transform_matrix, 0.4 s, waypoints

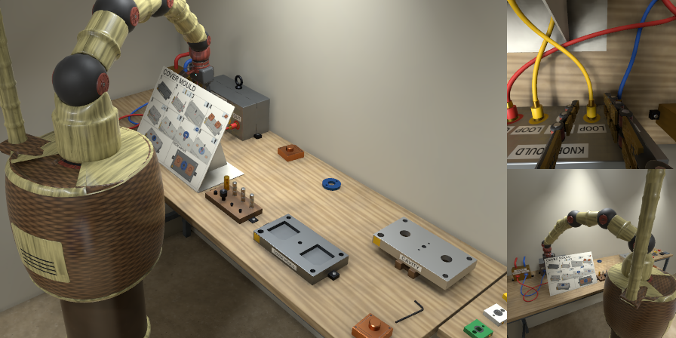R 807 146 69, 6 -2 -100, 36 93 0, 50. Base. Camera -915 -958 1058, 76 39 -53, 47 -88 2
matrix: -0.929 0.364 0.063 0.807 0.363 0.932 -0.023 0.146 -0.067 0.002 -0.998 0.069; gripper: 0.050
base: 0.000 0.000 0.000

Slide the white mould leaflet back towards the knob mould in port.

matrix: -0.733 0.668 -0.128 0.785 0.676 0.736 -0.026 0.143 0.077 -0.105 -0.991 0.188
